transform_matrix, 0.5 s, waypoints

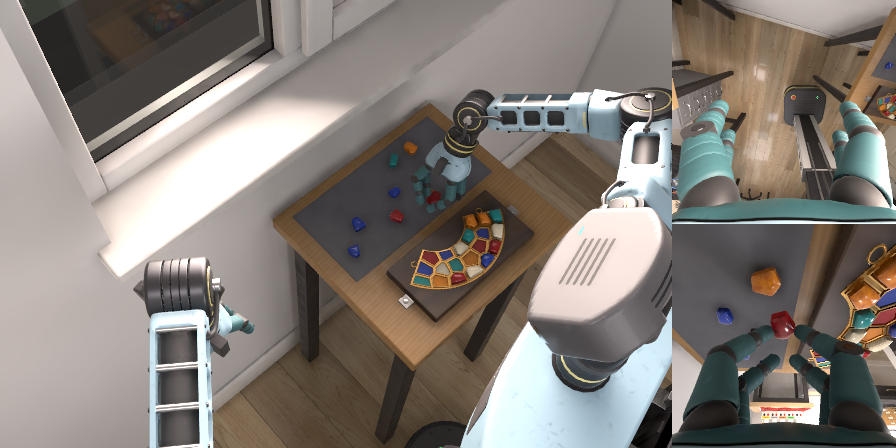R 413 -361 66, 5 40 -91, -99 11 0, 20, tips 18 -18 131, 19 18 131, -19 14 130, -19 -12 130. L 457 219 390, 0 0 -100, 0 -100 0, 112, tips 19 66 131, 19 -66 131, -19 -66 131, -19 66 131. Base. Camera 131 406 1366, 27 -41 -87, -81 -58 2
right matrix: -0.102 -0.994 0.047 0.413 -0.909 0.112 0.401 -0.361 -0.404 -0.002 -0.915 0.066; gripper: 0.020; thumb: 0.018 -0.018 0.131; index: 0.019 0.018 0.131; middle: -0.019 0.014 0.130; ring: -0.019 -0.012 0.130
left matrix: 1.000 0.001 -0.002 0.457 0.001 -1.000 0.000 0.219 -0.002 0.000 -1.000 0.390; gripper: 0.112; thumb: 0.019 0.066 0.131; index: 0.019 -0.066 0.131; middle: -0.019 -0.066 0.131; ring: -0.019 0.066 0.131
base: 0.000 0.000 0.000

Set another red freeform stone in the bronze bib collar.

right matrix: 0.553 -0.797 -0.245 0.374 -0.729 -0.604 0.321 -0.317 -0.404 0.001 -0.915 0.065; gripper: 0.006; thumb: 0.018 -0.015 0.130; index: 0.019 0.013 0.130; middle: -0.019 0.013 0.130; ring: -0.019 -0.013 0.130
left matrix: 1.000 0.001 -0.003 0.457 0.001 -1.000 -0.001 0.219 -0.003 0.001 -1.000 0.390
